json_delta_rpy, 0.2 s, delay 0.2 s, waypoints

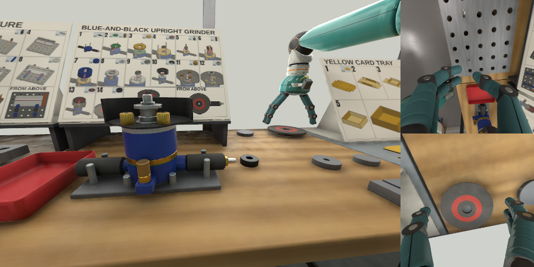R 654 -376 54, -1 0 -100, 21 98 0, 126, tips 0 -78 144, 12 76 145, -12 77 145. L 372 452 195, 0 0 -100, 98 -17 0, 19, tips 0 19 145, 12 -18 146, -12 -18 147. Base. Head -6 16. Camera 190 -10 147, 96 -10 -27, -11 -99 0

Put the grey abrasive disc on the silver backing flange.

{"right": {"position": {"x": 0.0, "y": -1.0, "z": -10.2}, "rotation": {"roll": 0.3, "pitch": -0.1, "yaw": -0.9}, "thumb": {"thumb_x": 0.0, "thumb_y": -0.7, "thumb_z": -0.2}, "index": {"index_x": 0.0, "index_y": 0.4, "index_z": -0.1}}, "left": {"position": {"x": -0.2, "y": -0.1, "z": 0.4}, "thumb": {"thumb_x": 0.0, "thumb_y": 1.0, "thumb_z": 0.0}, "index": {"index_x": 0.0, "index_y": -0.8, "index_z": 0.0}, "middle": {"middle_x": 0.0, "middle_y": 0.1, "middle_z": 0.0}}, "base": {"forward": 0.0, "left": -0.4, "turn_left": 0.0}}
